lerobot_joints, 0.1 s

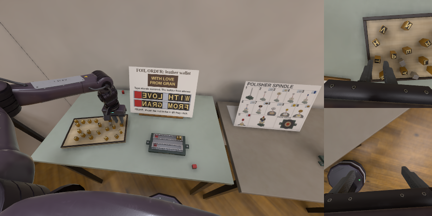R joints 6 15 69 98 1 -114 -48, 223 -640 86, 0 0 -100, -39 -92 0, 110. L joints 93 58 -111 91 -71 1 132, 483 344 70, -1 1 -100, -16 99 1, 24. Torso joints 797. Base. Head 11 49. Camera 131 15 656, 64 13 -75, 20 -98 0
{"right_j1.pos": 5.7, "right_j2.pos": 15.5, "right_j3.pos": 69.3, "right_j4.pos": 97.8, "right_j5.pos": 1.1, "right_j6.pos": -114.2, "right_j7.pos": -48.3, "right_grip.pos": 100, "left_j1.pos": 92.5, "left_j2.pos": 58.4, "left_j3.pos": -111.2, "left_j4.pos": 91.5, "left_j5.pos": -71.2, "left_j6.pos": 0.6, "left_j7.pos": 131.9, "left_grip.pos": 22, "t1.pos": 797.3, "forward.pos": 0.0, "left.pos": 0.0, "turn_left.pos": 0.0, "pan.pos": 11.4, "tilt.pos": 48.7}

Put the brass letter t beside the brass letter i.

{"right_j1.pos": 5.7, "right_j2.pos": 15.5, "right_j3.pos": 69.3, "right_j4.pos": 97.7, "right_j5.pos": 1.1, "right_j6.pos": -114.2, "right_j7.pos": -48.3, "right_grip.pos": 100, "left_j1.pos": 91.4, "left_j2.pos": 57.9, "left_j3.pos": -111.3, "left_j4.pos": 90.8, "left_j5.pos": -70.1, "left_j6.pos": 0.2, "left_j7.pos": 131.7, "left_grip.pos": 22, "t1.pos": 797.2, "forward.pos": 0.0, "left.pos": 0.1, "turn_left.pos": 0.0, "pan.pos": 11.2, "tilt.pos": 48.7}
